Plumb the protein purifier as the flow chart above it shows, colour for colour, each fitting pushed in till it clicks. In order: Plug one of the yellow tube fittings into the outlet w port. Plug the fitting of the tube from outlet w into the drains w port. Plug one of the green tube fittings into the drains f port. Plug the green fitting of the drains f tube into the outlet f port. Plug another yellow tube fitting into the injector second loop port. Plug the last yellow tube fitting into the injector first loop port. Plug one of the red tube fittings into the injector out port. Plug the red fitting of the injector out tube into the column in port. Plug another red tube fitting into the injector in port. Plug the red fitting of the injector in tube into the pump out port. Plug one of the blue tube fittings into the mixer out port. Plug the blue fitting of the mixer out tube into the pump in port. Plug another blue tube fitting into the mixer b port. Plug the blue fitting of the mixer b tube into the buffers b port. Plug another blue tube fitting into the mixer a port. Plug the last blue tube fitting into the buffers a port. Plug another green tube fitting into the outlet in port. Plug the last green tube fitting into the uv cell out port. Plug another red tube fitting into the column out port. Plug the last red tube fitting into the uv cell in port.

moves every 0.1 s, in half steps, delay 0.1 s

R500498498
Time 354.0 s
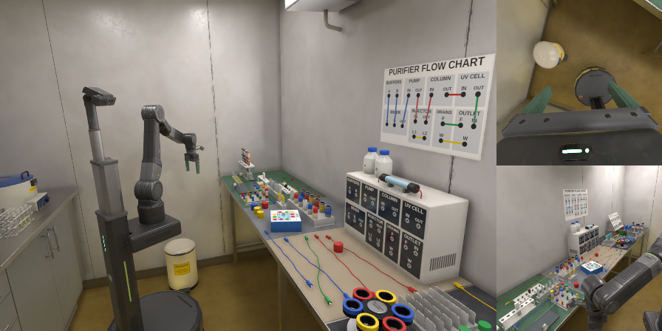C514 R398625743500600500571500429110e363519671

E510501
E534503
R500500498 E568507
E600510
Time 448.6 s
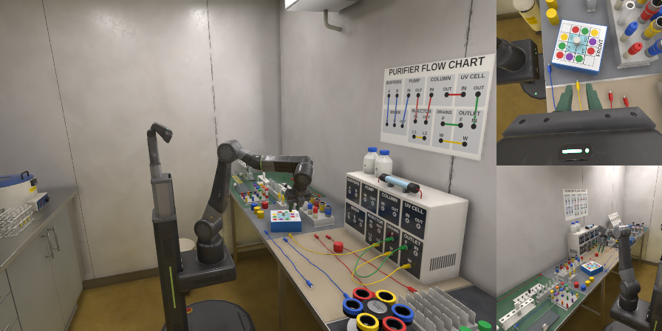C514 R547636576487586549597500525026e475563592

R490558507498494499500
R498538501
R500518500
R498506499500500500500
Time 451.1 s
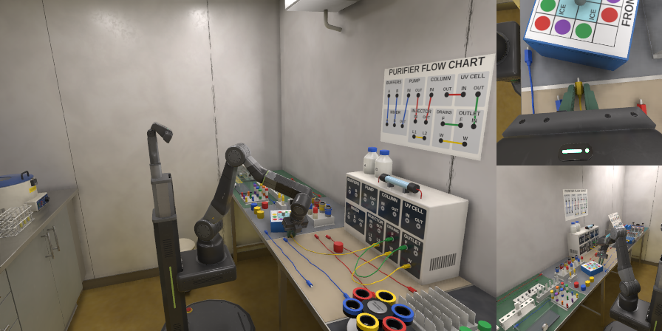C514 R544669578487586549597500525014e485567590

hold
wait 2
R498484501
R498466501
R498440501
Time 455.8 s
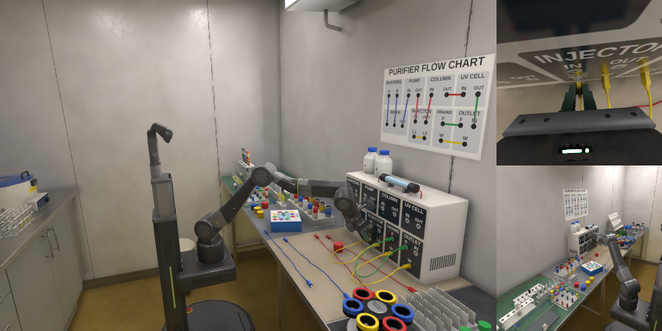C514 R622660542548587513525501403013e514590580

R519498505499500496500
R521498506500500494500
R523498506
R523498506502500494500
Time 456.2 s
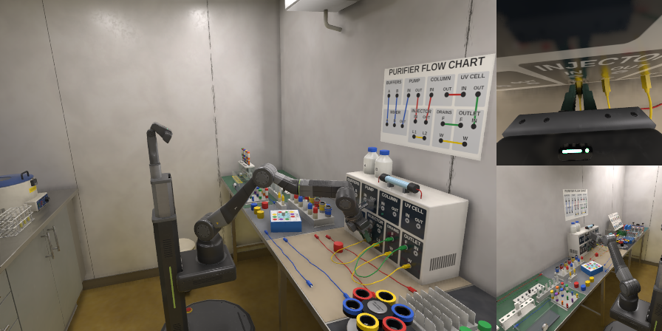C514 R624660543548587513525500403013e515591580

R527500507
R529500508501502490500
hold
hold
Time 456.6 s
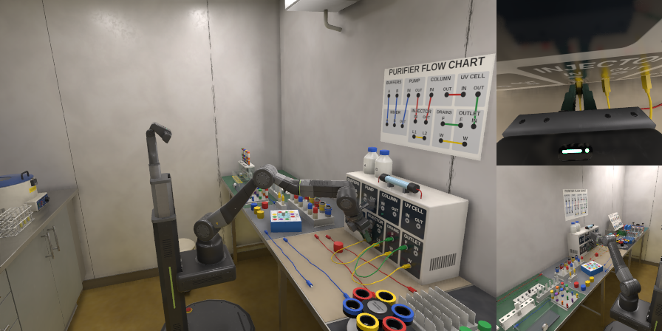C514 R624659543547587513525501403013e516593579

R513500506
R499500502501500490510
R498500501
hold
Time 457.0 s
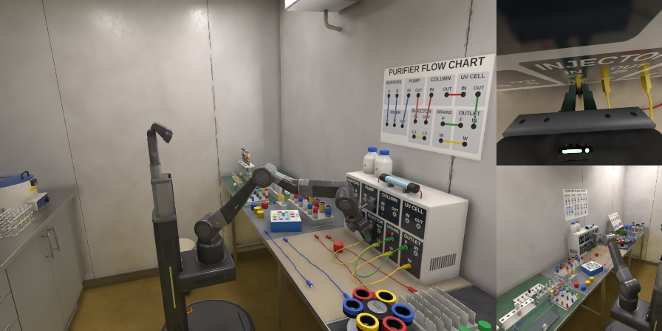C514 R624660543549586513525500403013e515590580

R501498504
hold
hold
hold
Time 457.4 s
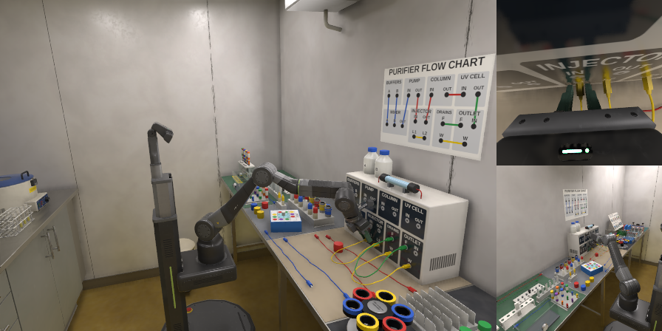C514 R624660543550585514525500403023e515590580

hold
hold
hold
R490488499
R482476497
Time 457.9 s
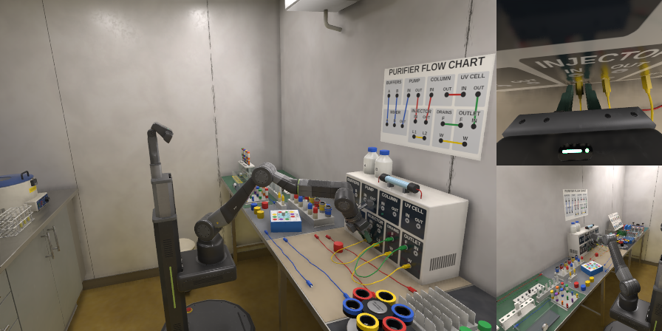C514 R624660543551585514525501403023e514590580

R467456493
R453440491500500500503
R439426495500496500500
R431418503500488500500
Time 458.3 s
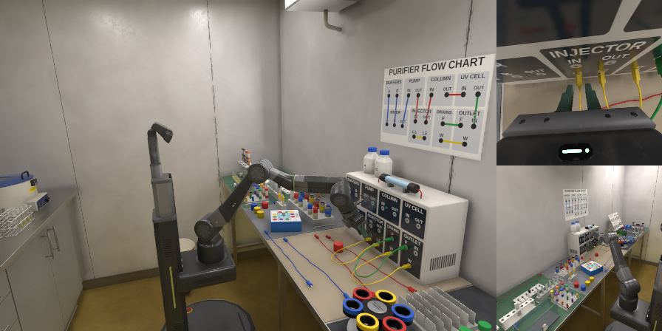C514 R618651541551585514525500403023e508584580

R429416524499478502500
R432418543499468502500
R439422564499458502500
R440424575499452502500
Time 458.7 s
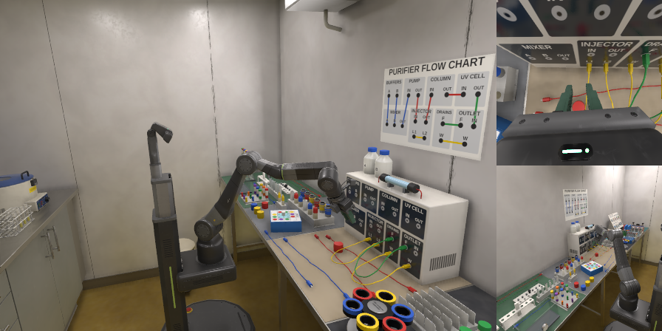C514 R603634546548585521539500408026e496575582

R440426581500448500500
R440428581500446500500
R441436583499446502500
R441450585499446502500
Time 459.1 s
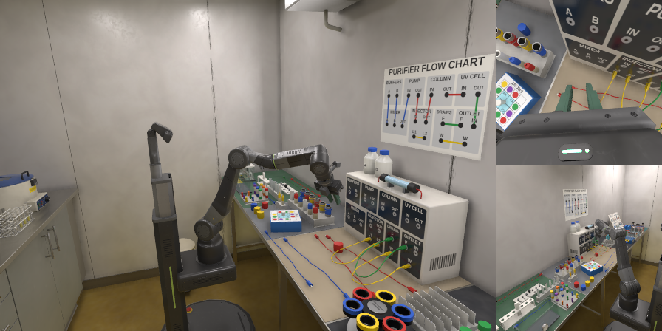C514 R591619561537586536570500429026e488569587

R440476587500444500500
R438504587499442502500
R438526589499442502500
R437536591500444500500
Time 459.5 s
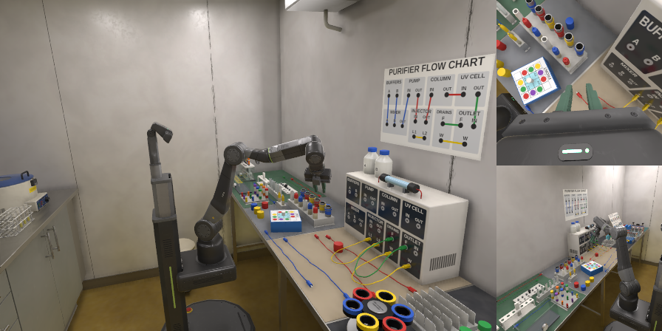C514 R576614581517586548594500467026e481565594

R436540588500444500500
R440540583498446499500
R449536571498454501500
R460526555499464502500
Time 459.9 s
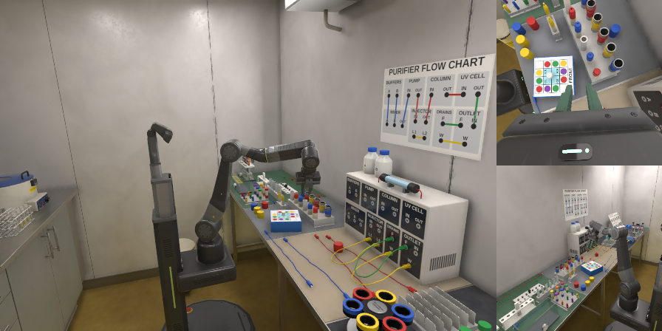C514 R565622597499587550600499503026e477563599

R474516532500478500500
R487508517500490500500
hold
hold
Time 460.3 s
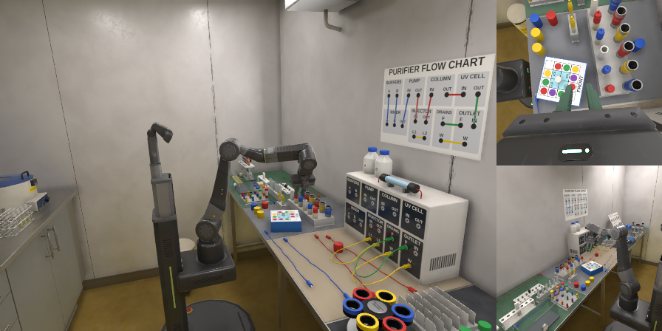C514 R559626605490587549598500521026e475562602

hold
hold
hold
R498500499
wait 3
B500496500
